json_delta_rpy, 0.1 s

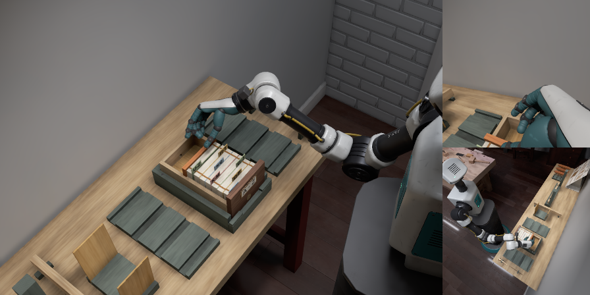R 584 -170 1043, 24 70 -68, 97 -21 12, 30, tips 15 20 127, 20 77 128, 5 52 116, -12 55 116, -26 60 108. Base. Camera 162 649 2123, 25 -58 -78, -94 -34 -6

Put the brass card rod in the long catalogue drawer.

{"arm": {"grip": 0.71, "thumb": {"thumb_x": -0.6, "thumb_y": -5.3, "thumb_z": -1.6}, "index": {"index_x": -1.9, "index_y": 2.6, "index_z": -1.3}, "middle": {"middle_x": -0.2, "middle_y": 3.1, "middle_z": -5.1}, "ring": {"ring_x": 0.9, "ring_y": 2.0, "ring_z": -15.0}, "little": {"little_x": 0.8, "little_y": -3.9, "little_z": -20.4}}}
